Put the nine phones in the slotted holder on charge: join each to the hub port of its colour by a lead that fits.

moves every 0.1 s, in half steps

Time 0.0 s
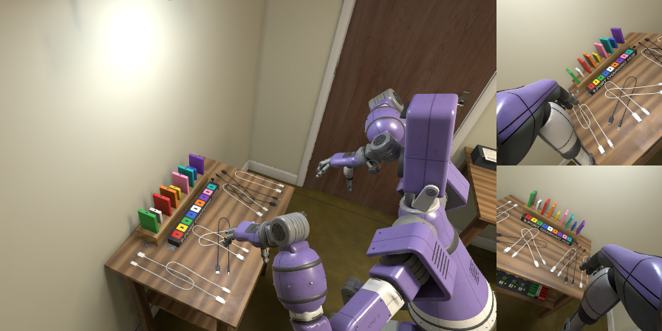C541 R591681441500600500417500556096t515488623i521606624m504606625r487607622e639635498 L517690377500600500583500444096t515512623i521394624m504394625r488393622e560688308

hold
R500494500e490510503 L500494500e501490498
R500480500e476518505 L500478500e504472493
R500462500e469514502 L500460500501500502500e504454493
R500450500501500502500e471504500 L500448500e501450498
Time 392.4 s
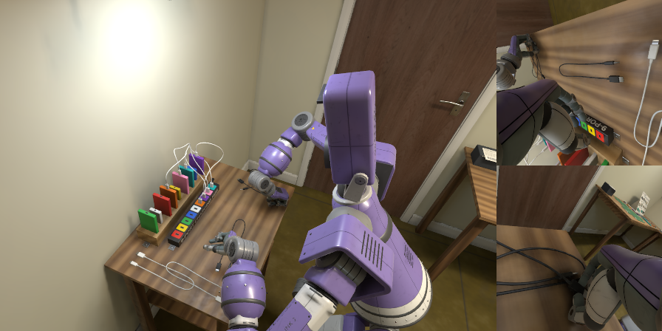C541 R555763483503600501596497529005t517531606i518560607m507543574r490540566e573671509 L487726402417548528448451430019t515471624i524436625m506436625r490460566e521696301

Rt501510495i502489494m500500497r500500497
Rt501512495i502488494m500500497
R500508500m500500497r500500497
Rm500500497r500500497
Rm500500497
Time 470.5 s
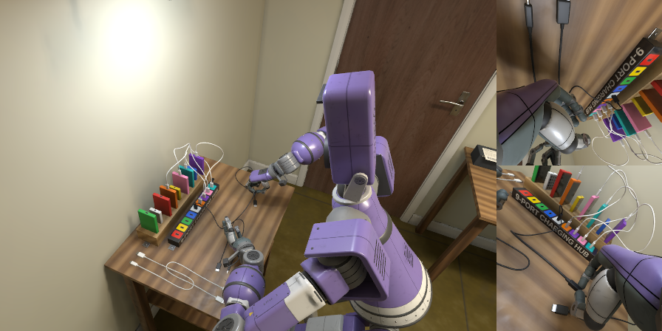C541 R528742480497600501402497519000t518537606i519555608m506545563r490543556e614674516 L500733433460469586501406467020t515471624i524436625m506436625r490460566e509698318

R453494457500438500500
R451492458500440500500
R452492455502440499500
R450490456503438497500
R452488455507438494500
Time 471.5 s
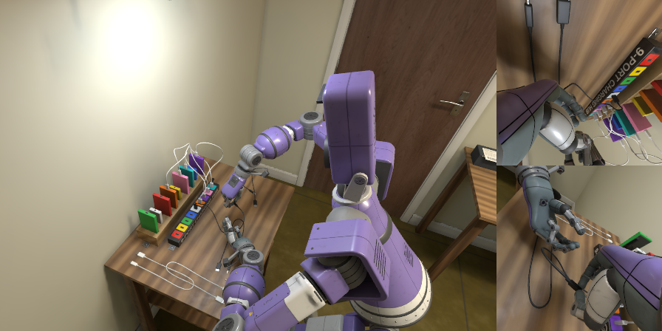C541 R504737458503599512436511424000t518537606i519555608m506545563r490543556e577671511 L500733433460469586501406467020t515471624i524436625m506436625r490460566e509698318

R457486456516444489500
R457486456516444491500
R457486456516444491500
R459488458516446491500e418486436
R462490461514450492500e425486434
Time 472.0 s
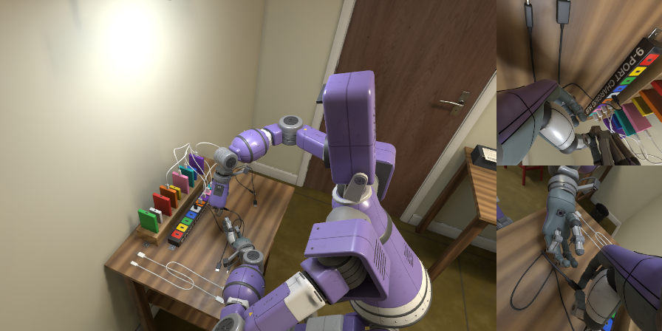C541 R493733447502596527481526406000t518537606i519555608m506545563r490543556e555669497 L500733433460469586501406467020t515471624i524436625m506436625r490460566e509698318

R470492469512458492500
R479492479509470495500
R489496489504484499500
hold
R501502502500500500500
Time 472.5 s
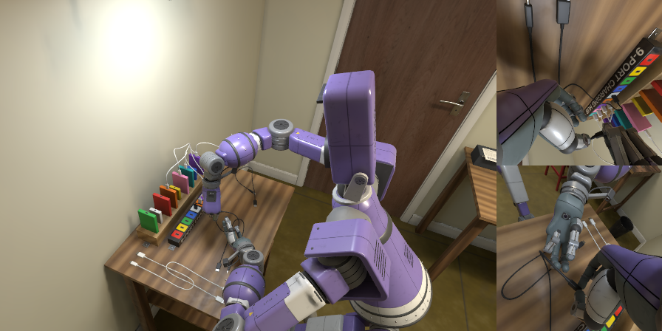C541 R488732442498594533504533406000t518537606i519555608m506545563r490543556e546668488 L500733433460469586501406467020t515471624i524436625m506436625r490460566e509698318

R501500502
hold
B500505500
B499513500
B499521500
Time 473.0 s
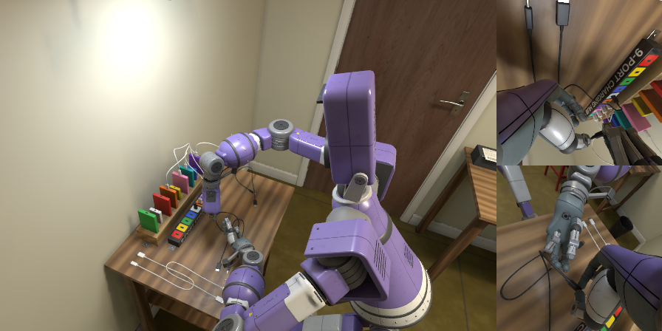C541 R488732441498595532504533406000t518537606i519555608m506545563r490543556e545668486 L499733432460469586501406467020t515471624i524436625m506436625r490460566e508698316

B498527500
B498530499
B498528499
B499523499
B500515500
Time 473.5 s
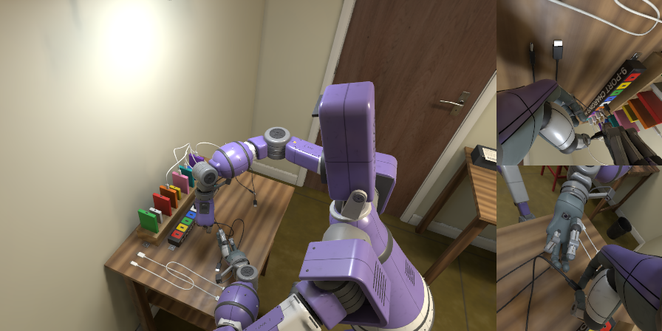C541 R483732428498594533503533406000t518537606i519555608m506545563r490543556e541668473 L495733418460469586501406467020t515471624i524436625m506436625r490460566e504698303

hold
hold
hold
hold
hold
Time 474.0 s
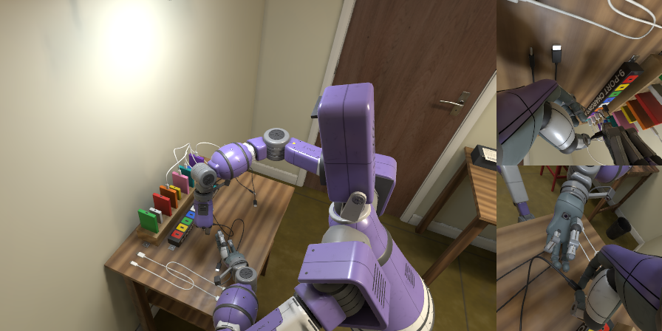C541 R482732427498594533503533406000t518537606i519555608m506545563r490543556e540668472 L494733418460469586501406467020t515471624i524436625m506436625r490460566e503698302

hold
hold
L497496503500506494500
L489492505499514488500
L484488509500520484500
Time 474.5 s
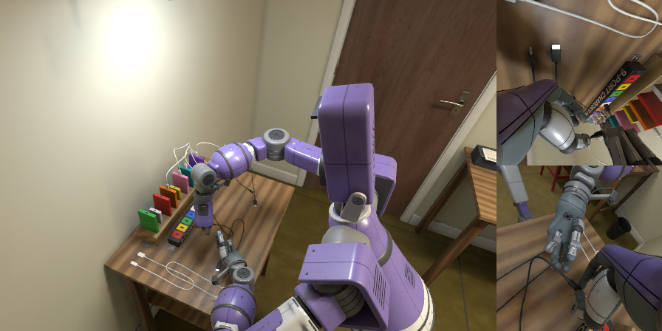C541 R482732427498594533503533406000t518537606i519555608m506545563r490543556e540668472 L493732418462471588496406467020t515471624i524436625m506436625r490460566e502696301

L480486512498524480500
L480488518500518484500
Rt502514492i503486491 L477490523500510492500
L480492526
L482494524499502498500t500497500i500503500m500503500
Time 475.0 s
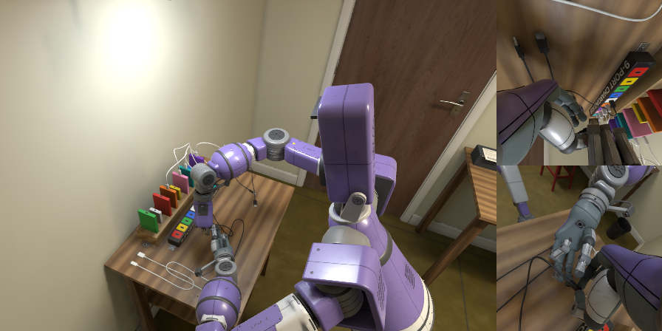C541 R482732427498594533503533406000t518537606i519555608m506545563r490543556e540668472 L489730423471475592482407469020t515471624i524436625m506436625r490460566e498689304

L488498516t500495500i500505500m500505500
L493500506500500500500t500495500m500505500
L498500501t500495500i500505500m500505500
Lt500496500i500505500m500505500
Lt501496500i500505500m500505500
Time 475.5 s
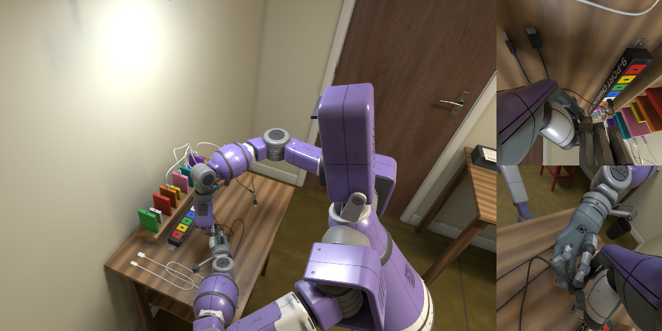C541 R482732427498594533503533406000t518537606i519555608m506545563r490543556e540668472 L487729425471475592481407469007t514465624i524443626m506443626r490460566e497689306

Li500505500m500501500
Lt501496499i499502499m500502499
Lt501488496i498505498m500506497r500500498
Lt502481493i498508496m499509495r500500497
Lt503480492i498509496m499510495r500500497
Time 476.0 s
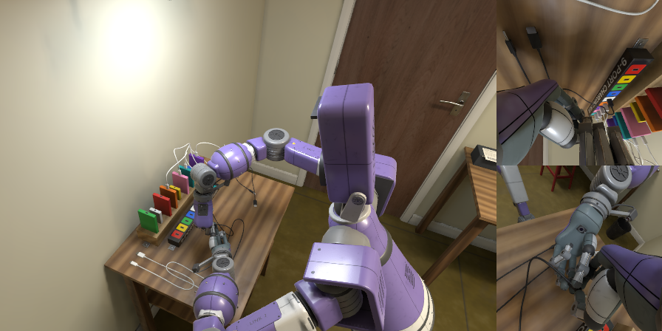C541 R482732427498594533503533406000t518537606i519555608m506545563r490543556e540668472 L487729425471475592481407469003t514463624i523445625m506444626r490460564e497689306

Lt502483494r500500497
Lt502487496i499507498m500508497r500500497
Lr500500497
Lr500499497
Rt501511494i502489493 Lt502486495m499508496r500499497
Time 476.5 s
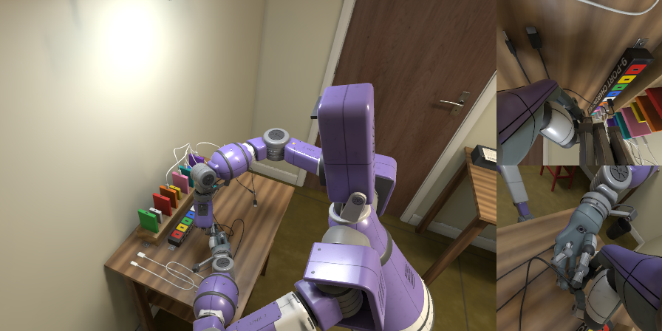C541 R482732427498594533503533406000t518537606i519555608m506545563r490543556e540668472 L487729425471475592481407469003t515463624i524445626m507444626r490460559e497689306

Rt501504498i501496498
Rt500499500i499500500
Rt500498500i499501500 Lt502484494m499509496r500499499
Rt500498500i500502500 Li498508497r500499499
Rt500498500i500503500 Lt501486495i498507497m500508496r500499499
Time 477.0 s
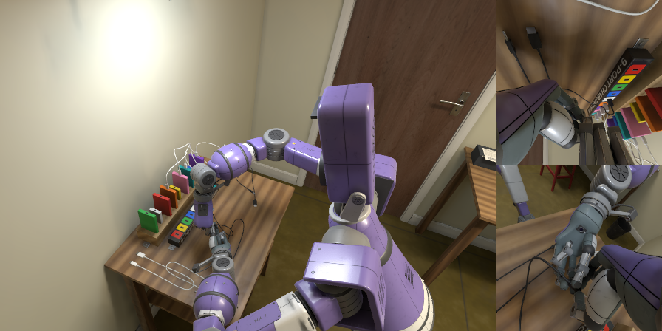C541 R482732427498594533503533406001t517535606i519556608m506545563r490543556e540668472 L487729425471475592481407469003t515463624i524445626m506444626r490458557e497689306

Rt500495500i499508500m500499502r500499502 Lr500499499
Rt500495501i498509500m500499505r500499505
Rt500497500i499508500m500498507r500499505
Rt500499500i500502500m500499507r500499505
Rm500500506r500499505
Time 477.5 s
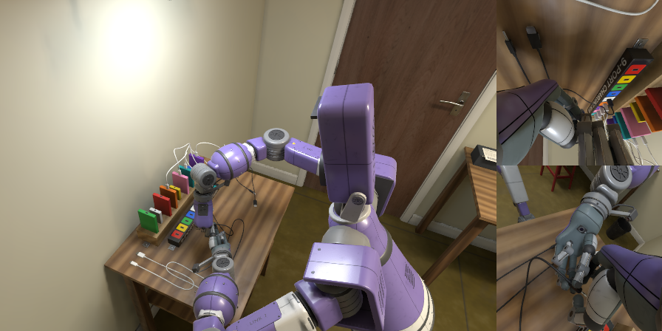C541 R482732427498594533503533406010t517530606i518566608m506543570r490542561e540668472 L487729425471475592481407469003t515463624i524445625m507444626r490457556e497689306

Rr500499504
R500498500i500499500m500501502r500499503
R495490497m500500501
R488480495m500500501
R485468500
